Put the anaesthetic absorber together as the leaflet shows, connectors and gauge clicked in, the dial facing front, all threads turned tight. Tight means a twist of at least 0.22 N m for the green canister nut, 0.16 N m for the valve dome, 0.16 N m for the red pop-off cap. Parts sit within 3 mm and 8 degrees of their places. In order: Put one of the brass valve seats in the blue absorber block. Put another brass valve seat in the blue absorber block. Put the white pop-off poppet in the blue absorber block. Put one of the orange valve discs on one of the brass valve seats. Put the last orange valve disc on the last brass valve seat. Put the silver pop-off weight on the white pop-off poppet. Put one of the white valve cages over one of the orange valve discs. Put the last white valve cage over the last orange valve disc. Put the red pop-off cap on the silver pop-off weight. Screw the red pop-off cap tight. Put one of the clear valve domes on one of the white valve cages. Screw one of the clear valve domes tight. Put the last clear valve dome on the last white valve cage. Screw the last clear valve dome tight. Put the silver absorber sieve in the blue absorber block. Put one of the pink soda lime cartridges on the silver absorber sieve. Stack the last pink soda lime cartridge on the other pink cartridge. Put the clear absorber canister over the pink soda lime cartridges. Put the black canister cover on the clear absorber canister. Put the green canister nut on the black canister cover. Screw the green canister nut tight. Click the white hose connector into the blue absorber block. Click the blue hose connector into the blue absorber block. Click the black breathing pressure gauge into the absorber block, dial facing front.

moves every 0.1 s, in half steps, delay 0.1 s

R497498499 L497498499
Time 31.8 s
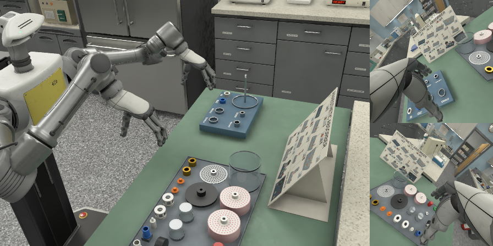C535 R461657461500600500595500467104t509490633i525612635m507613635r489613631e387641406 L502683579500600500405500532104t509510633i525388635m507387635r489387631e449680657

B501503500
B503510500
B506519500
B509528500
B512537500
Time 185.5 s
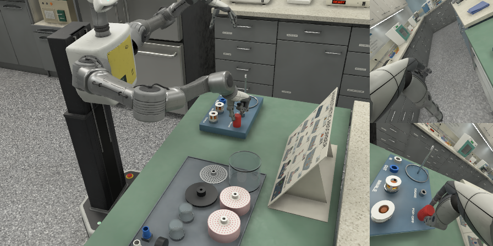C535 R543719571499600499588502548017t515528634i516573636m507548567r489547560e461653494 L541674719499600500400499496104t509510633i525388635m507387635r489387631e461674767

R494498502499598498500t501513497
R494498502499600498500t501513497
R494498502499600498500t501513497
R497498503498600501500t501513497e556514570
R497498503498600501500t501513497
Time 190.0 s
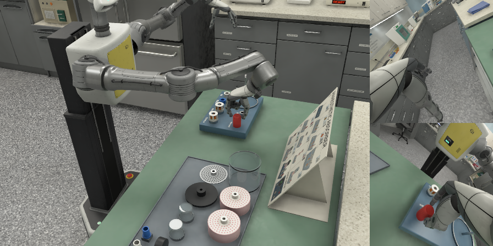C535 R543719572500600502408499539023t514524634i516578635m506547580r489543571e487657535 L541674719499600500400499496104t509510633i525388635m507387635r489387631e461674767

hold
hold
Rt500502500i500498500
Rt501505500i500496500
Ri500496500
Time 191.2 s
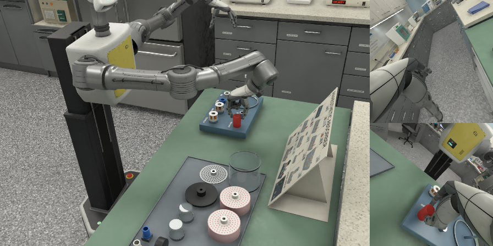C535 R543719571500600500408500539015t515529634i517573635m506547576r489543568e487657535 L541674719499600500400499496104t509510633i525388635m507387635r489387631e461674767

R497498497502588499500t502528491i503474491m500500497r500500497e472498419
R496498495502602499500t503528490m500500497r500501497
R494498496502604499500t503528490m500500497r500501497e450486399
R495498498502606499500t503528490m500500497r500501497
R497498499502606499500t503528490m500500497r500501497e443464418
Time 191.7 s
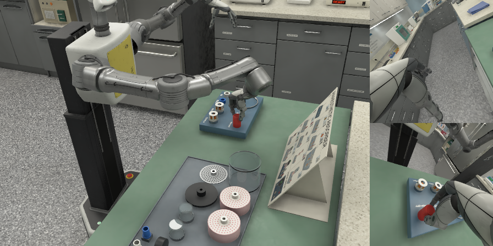C535 R543720571500600498468502595015t515529634i516573635m507547572r489544564e475653510 L541674719499600500400499496104t509510633i525388635m507387635r489387631e461674767

R497498499504606498500t503528490m500500497
R496498500503598497500t503528490m500501498r500501498e458422462
R496498500503576497500t503528490m500501498r500501499
R496498500502558499500t503528490r500501499
R498498501502552499500t503528490
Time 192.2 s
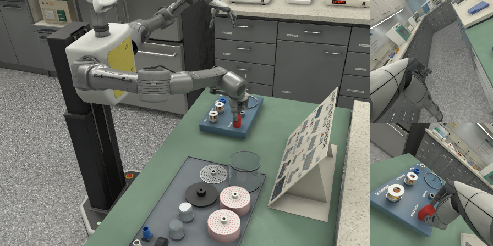C535 R543720571500600499550501586016t515529634i516572635m507548568r489546560e466634502 L541674719499600500400499496104t509510633i525388635m507387635r489387631e461674767

R496498500501550497500t502528490e496450515
R492498501500552500500t502528490e490516482
R494498501502558499500t502528490e491570463
R496498500501562497500t502528491
R494498502499574498500t502528491
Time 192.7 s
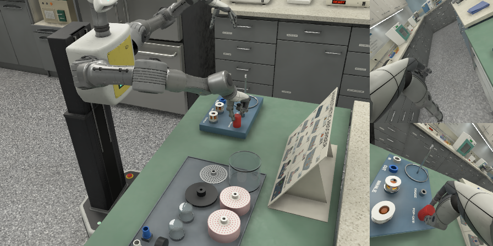C535 R543720571499600499587501550015t515529634i516573635m507548567r489546560e463637498 L541674719499600500400499496104t509510633i525388635m507387635r489387631e461674767

R496498502500590500500t502528491
R496498502500602500500t502527491e541528541
R496498502499604498500t502528491
R497498503497604499500t502528491e559506577
R496498502498606501500t502528490
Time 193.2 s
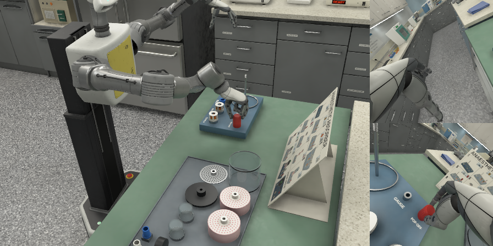C535 R542720571500600501594500465016t515529634i516573635m507548567r489546560e473644508 L541674719499600500400499496104t509510633i525388635m507387635r489387631e461674767

R497498503498578501500t503529490i504474491
R499498507496536502500t503529490e524498540
Rt503528491
Rt503528491
Rt503528491
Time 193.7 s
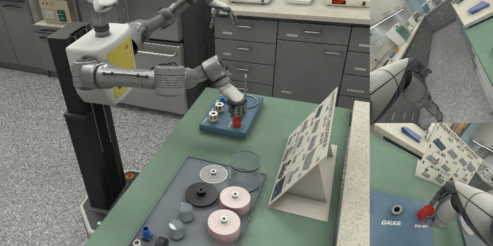C535 R542720571500600500569500427016t515529634i518572635m507548567r489546560e478644517 L541674719499600500400499496104t509510633i525388635m507387635r489387631e461674767

R499498503501522502500t503528491
R499498503501554502500t503528491
R500500504498554501500t503528491
R497500503498528501500t504529490
Rt504528490
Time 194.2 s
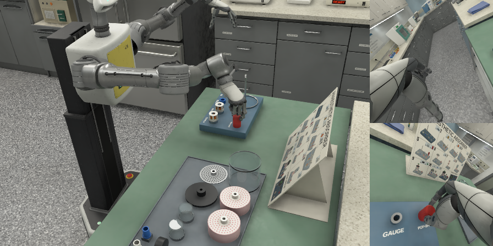C535 R543720571500600500546500411015t515529634i519572635m507548567r489546560e482646523 L541674719499600500400499496104t509510633i525388635m507387635r489387631e461674767

Rt503527491
Rt504527491
R493500499499522503500t504527491
R493500499501554502500t504527491e522494551
R493500499501554502500t504527491e518478551
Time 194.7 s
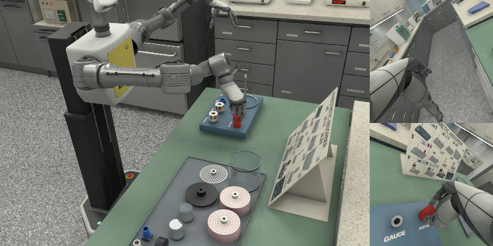C535 R543720571501600500534500406015t515529634i519572635m507548567r489546560e484645527 L541674719499600500400499496104t509510633i525388635m507387635r489387631e461674767

R494498501499528503500t504528490
hold
hold
Rt504526491
Rt502513497i500488497
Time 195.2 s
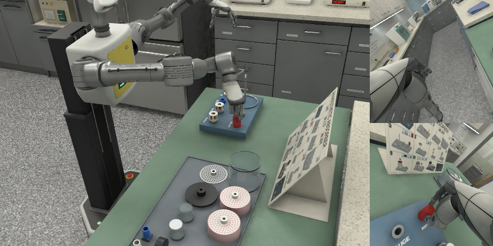C535 R543720571500600500517500401016t515529634i519572635m507548567r489546560e485643531 L541674719499600500400499496104t509510633i525388635m507387635r489387631e461674767

Rt500500501i500500501
Rt500499500i500501500
hold
Rt500499499i500500499
Rt500499500
Rt499495500i500504500m500500501r500499501
Rt499495500i498505500m500499506r500498505
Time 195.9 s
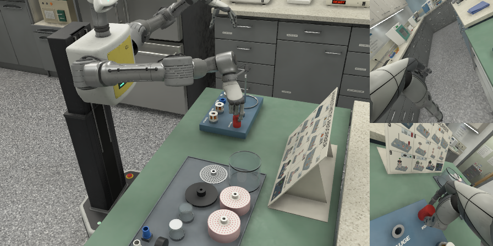C535 R542720571500600500516500401020t515526634i519576635m507548567r489546560e485643531 L541674719499600500400499496104t509510633i525388635m507387635r489387631e461674767

Ri497506500m500500507r500499506
Ri498502500m500501507r500499506
Ri499499500m500500506r500499506
R497498497500498500500m500499505r500499505
Rm500499504
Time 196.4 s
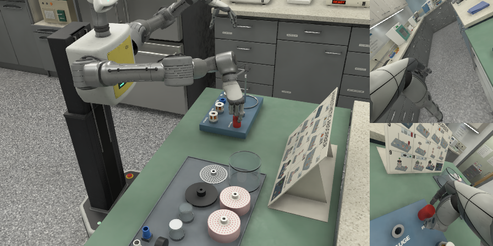C535 R542720571499600500516500401026t514522634i517580635m507548577r489544569e485643531 L541674719499600500400499496104t509510633i525388635m507387635r489387631e461674767

R497498499502500499500
R497498499502502499500
R497500499500502500500t500501500
hold
R497498499
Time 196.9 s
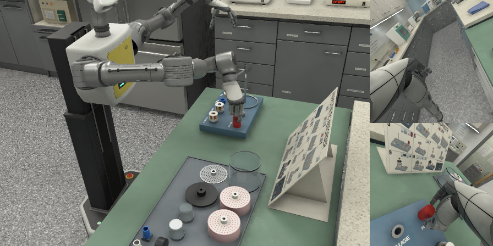C535 R542720571499600500515500401025t514522634i517580635m507547580r489544571e485643531 L541674719499600500400499496104t509510633i525388635m507387635r489387631e461674767

Rt500499500i499500500
R497484497t499496500i499504500
R497466497e498472505
R490456481500492500500i500503500e485442489
R477456456500478500500e468440455
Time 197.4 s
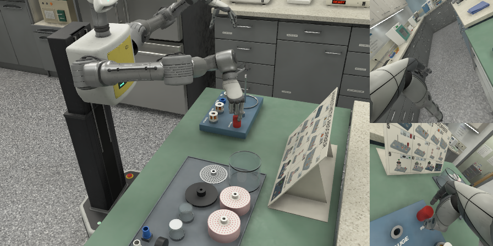C535 R542715571499600500516500401030t513519634i516583635m507547580r489544571e483636529 L541674719499600500400499496104t509510633i525388635m507387635r489387631e461674767

R466466430500468500500t500499500
R462482416500464500500
R460494411500464500500
R459498413500462500500
R458498416500462500500
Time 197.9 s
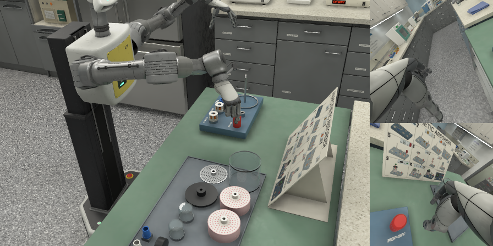C535 R533709550500600500546500411031t513518634i516583636m507547580r489544571e466630504 L541674719499600500400499496104t509510633i525388635m507387635r489387631e461674767

R459498413500464500500
R459498413502464499500
R458500411502462499500
R458500411500462500500
R459498413500464500500
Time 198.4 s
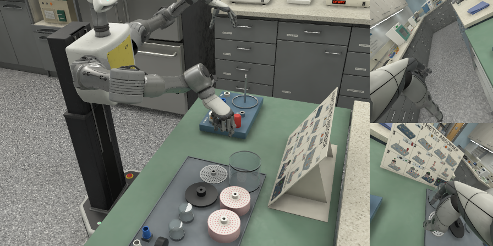C535 R522710527500600499575500434031t513518634i516583636m507547580r489544571e439632482 L541674719499600499400499496104t509510633i525388635m507387635r489387631e461674767

R459498413502464499500e388500452
R459498413502462499500
R460498413502462499500
R460500411502464499500
R460500413502464499500
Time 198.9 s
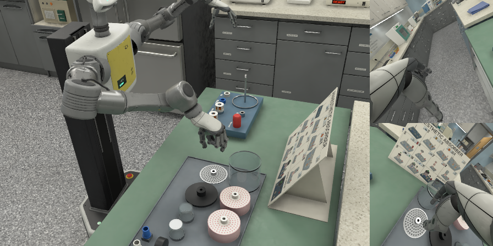C535 R511709503500600500593500465031t513518634i516583636m507547580r489544571e408632472 L541674719499600499400499496104t509510633i525388635m507387635r489387631e461674767

R460498413500464500500
R459498413500464500500
R459498413501462497500e445484504
R460498413500462500500
R460498413498462501500
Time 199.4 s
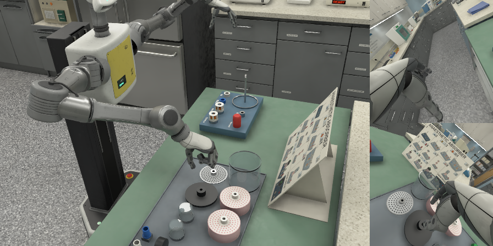C535 R500710479500600500600500499031t513518634i516583636m507547580r489544571e391629472 L541674719500600500400499496104t509510633i525388635m507387635r489387631e461674767

R459498413498462501500
R459498415500462500500
R459498415501462502500
R460498417499462503500
R461502419499462503500
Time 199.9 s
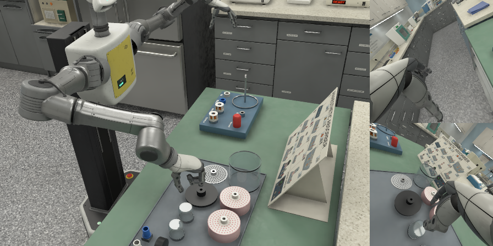C535 R489710455501600500594499534031t513518634i516583636m507547580r489544571e389631472 L541674719500600500400500496104t509510633i525388635m507387635r489387631e461674767

R461508419501462502500
R466520430501464502500
R473532446501468502500e559528495
R481538467499476503500
R489536485499484503500
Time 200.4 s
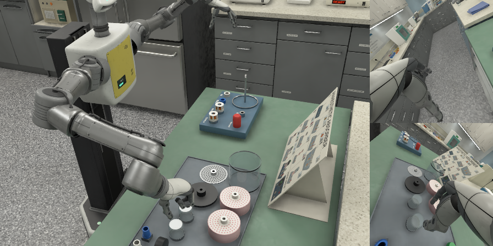C535 R481715436501600500578499562031t513518634i516583636m507547580r489544571e400638470 L541674718500600500400500496104t509510633i525388635m507387635r489387631e461674767

R494526496499492503500
hold
hold
R497498503
hold
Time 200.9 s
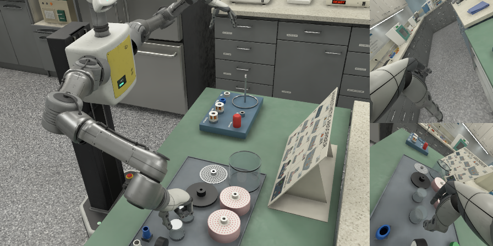C535 R480719435500600500575500566031t513518634i516583636m507547580r489544571e402640470 L541674719500600500400500496104t509510633i525388635m507387635r489387631e461674767

R497502503
R493518509500498500500
R488532514
R489536511
R494532507
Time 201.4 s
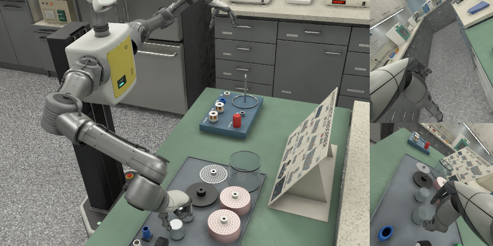C535 R478724437500600500575500567031t513518634i516583636m507547580r489544571e401642469 L541674719499600500400499496104t509510633i525388635m507387635r489387631e461674767

R497528503
R499520503
R498510501
R498500501500500500500
hold
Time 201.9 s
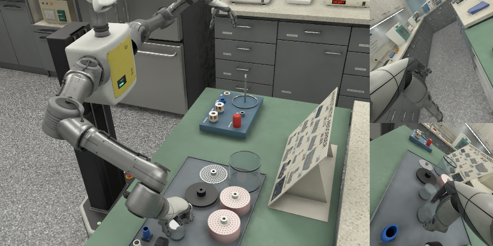C535 R478730438500600500575500567031t513518634i516583636m507547580r489544571e402644469 L541674718499600500400499496104t509510633i525388635m507387635r489387631e461674767

hold
hold
hold
R500498504
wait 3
Rt501503500i500496500
Rt501505500i500495500
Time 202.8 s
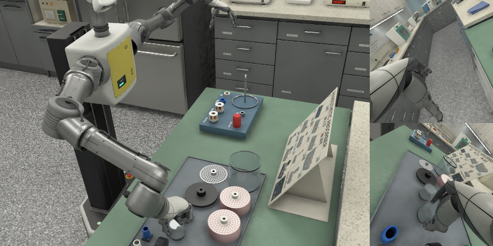C535 R478730438500600500575500567031t513518634i516583636m507547580r489544571e402644469 L541674719499600500400499496104t509510633i525388635m507387635r489387631e461674767

Ri500495500
Rt500501500i500498500
Rt500505499i501494499m500500499r500500499
Rt500509498i501490498m500500496r500500497
Rt500512498i501488498
Rt501511498m500500497r500500497
R499482503500496500500t501512498i501488498m500500497r500500497
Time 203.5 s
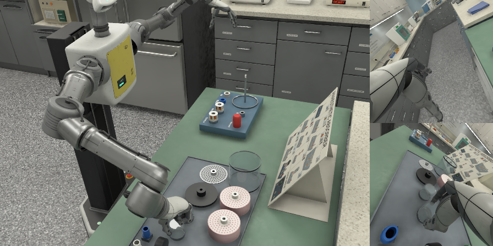C535 R478730438500600500575500567027t514520634i516579635m507547576r489544568e402644469 L541674719499600500400499496104t509510633i525388635m507387635r489387631e461674767

R500452504500490500500t500512498m500500497r500500497
R502428514500482500500t500512498m500500497r500501497
R505418528500472500500t500512498m500500497r500501497
R511418545500464500500t500512498m500500497r500501497
R516430563501462502500t500512498m500500497r500501497
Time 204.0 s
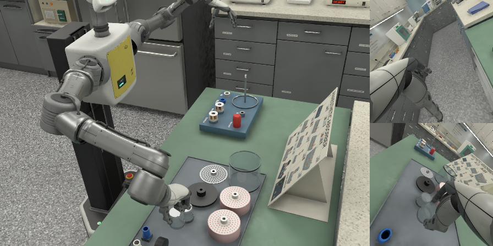C535 R480715442500600500562500578027t514521634i516579635m507547572r489545563e401638470 L541674719500600500400500496104t509510633i525388635m507387635r489387631e461674767

R522444577501464502500t500512498m500500497
R524460586501464502500t500512498m500501498r500501498
R523474590501462502500t500512498m500501498r500501499
R525482594502462499500t500512498e531490506
R524490596502464499500t500512498e535488507
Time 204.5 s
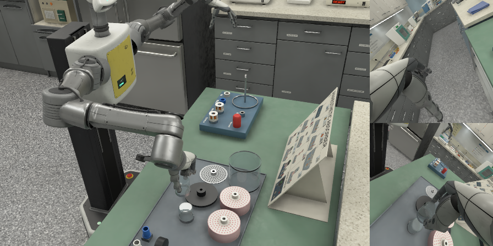C535 R486703464500600499531501595027t514521634i516579635m507548568r489546560e405635471 L541674719499600500400499496104t509510633i525388635m507387635r489387631e461674767

R526494596503464501500t500512498
R525496594501464502500t500512498
R524498592500464500500t500512498
R524498592502464499500t500512498
R522498593502464499500t500512498e560502513
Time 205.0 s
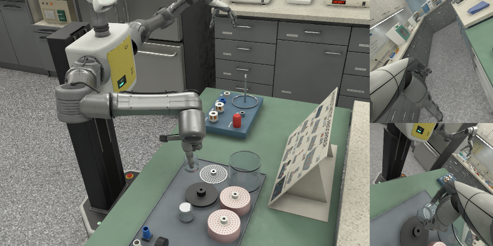C535 R494702490500600499497501600027t514521634i516579635m507548568r489546560e416634473 L541674719499600500400499496104t509510633i525388635m507387635r489387631e461674767

R525498594502464499500t500512498e567496519
R525498594500464500500t500512498e570500522
R524498592500464500500t500512498e571506524
R524500592502464499500t500511498e573504529
R522500593503464501500t500511498e576502535
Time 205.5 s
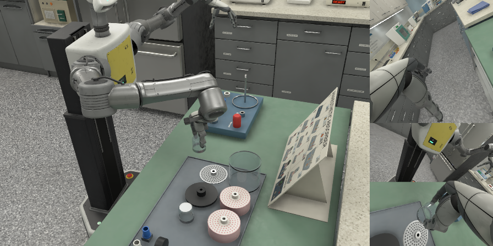C535 R501702515500600499463501593027t514521634i516579635m507548568r489546560e434634479 L541674719499600500400499496104t509510633i525388635m507387635r489387631e461674767

R522498593500464500500t500512498e577506539
R524498592502464499500t500512498e575504544
R524498592502464499500t500511499
R524498592500464500500t500511499
R524498592500464500500t500512498
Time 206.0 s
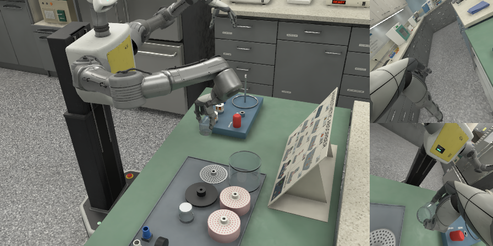C535 R509702541500600500433500574027t514520634i516579635m507548568r489546560e455635492 L541674719499600500400499496104t509510633i525388635m507387635r489387631e461674767

R523498590502466499500t500512498e575506568
R521498591502464499500t500512498e571504574
R521500591501464497500t500512498e569506579
R524500592499464498500t500512498
R524500592500464500500t500512498
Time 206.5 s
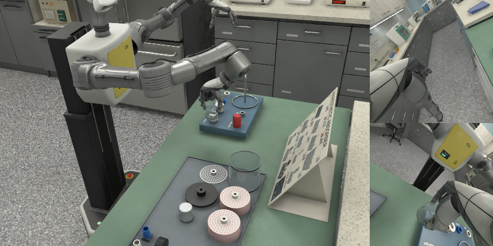C535 R516702567500600500412500547027t514521634i516579635m507548568r489546560e474637512 L541674719499600500400499496104t509510633i525388635m507387635r489387631e461674767

R523500590502464499500t500512498e556514596
R522504588501466497500t500512498e549510599
R521506585499466498500t500512498e544514603
R518508577499468498500t500512498e538520599
R515512565499474498500t500512498e526516587
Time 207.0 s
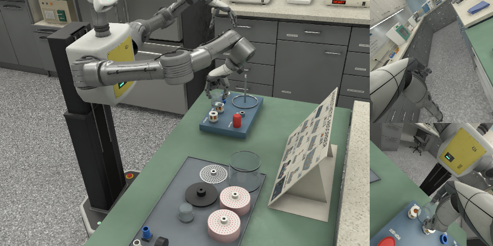C535 R524704591499600500401499515027t514521634i516579635m507548568r489546560e487641538 L541674719499600500400499496104t509510633i525388635m507387635r489387631e461674767

R509518546501480497500t500512498
R505522526501488497500t500512498
R500520511501494497500t500512498
Rt500512498
R497500499500498500500t500512498
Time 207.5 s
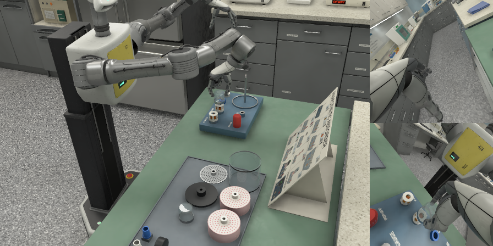C535 R526709601500600500400500501027t514521634i516579635m507548568r489546560e489644547 L541674719499600500400499496104t509510633i525388635m507387635r489387631e461674767

Rt500512498
Rt500512498
R496500495t500512498
R494502492t500512498
R495506493t499512498
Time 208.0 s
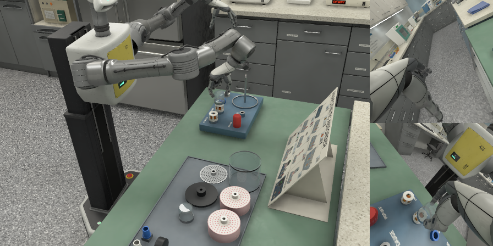C535 R526709600500600500400500501027t514521634i516579635m507548568r489546560e489645547 L541674719499600500400499496104t509510633i525388635m507387635r489387631e461674767

R496508495t499512498
R497508499t499512498
R497508499t499512498
R496510500t499512498
R497510497t499512498
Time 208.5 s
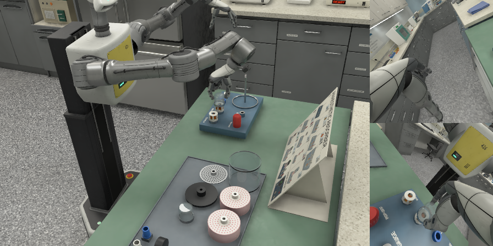C535 R526712600500600499400500501027t514521634i516579635m507548568r489546560e490647547 L541674719499600500400499496104t509510633i525388635m507387635r489387631e461674767

R497508497t499512498
R497508499t499512498
R497508499t499512498
R497508499t499512498
R497508499t499512498
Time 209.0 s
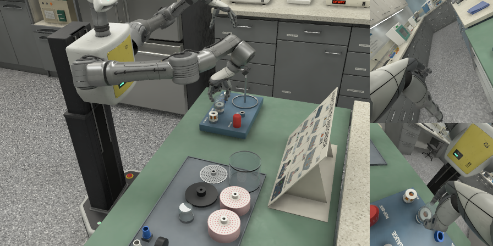C535 R526715600500600500400500501027t514521634i516579635m507548568r489546560e490649547 L541674719499600500400499496104t509510633i525388635m507387635r489387631e461674767

R497508499t499512498
R497510497t499512498
R497510497t499512498
R496508500t499512498e501504508
R496508500t499512498e502500510
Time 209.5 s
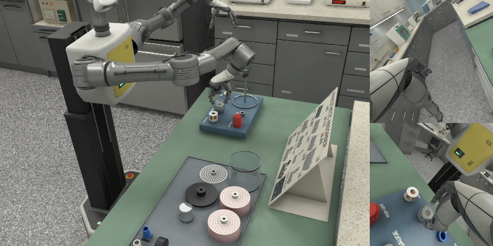C535 R526718600500600500400500501027t514521634i516579635m507548568r489546560e490650547 L541674719499600500400499496104t509510633i525388635m507387635r489387631e461674767

R497508499t499512498
R497508499t499512498
R497506499t499512498
Rt499512498
Rt499512498
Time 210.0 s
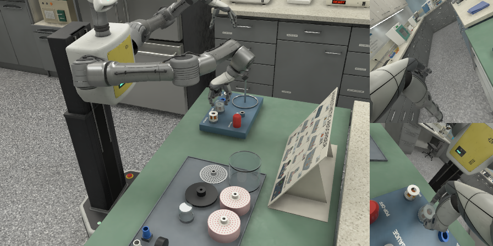C535 R526720600500600500400500501027t514520634i516579635m507548568r489546560e490651547 L541674719499600500400499496104t509510633i525388635m507387635r489387631e461674767

R497500497t499512498
Rt499512498
Rt499512498e501516502
Rt499512498e502530499
Rt499512498e500546496
Rt499512498e499550498 Le504500498
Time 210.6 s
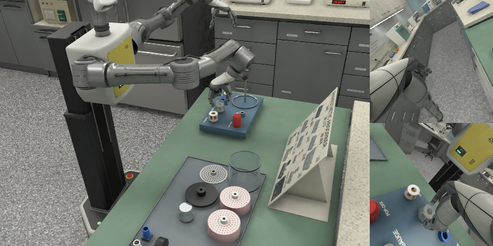C535 R526720600500600500400500501027t514520634i516579635m507548568r489546560e490656546 L541674719499600500400499496104t509510633i525388635m507387635r489387631e461674767

Rt499512498
Rt499512498
Rt499512498
Rt499512498
Rt499512498
R497498497500504500500t499512498
R497498497500536500500t499512498e497484484
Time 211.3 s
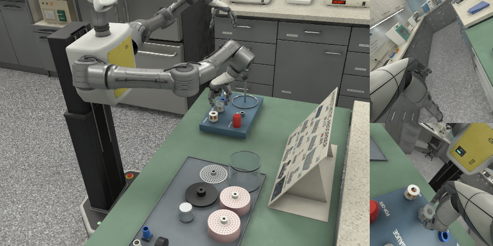C535 R526720600500600500400500502027t514520634i516579635m507548568r489546560e490659545 L541674719499600500400499496104t509510633i525388635m507387635r489387631e461674767

R497500497502578499500t499512498
R497498497502600499500t499512498
R497498497502604499500t499512498
R497498499502604499500t499512498e467494408
R497498499502606499500t499512498
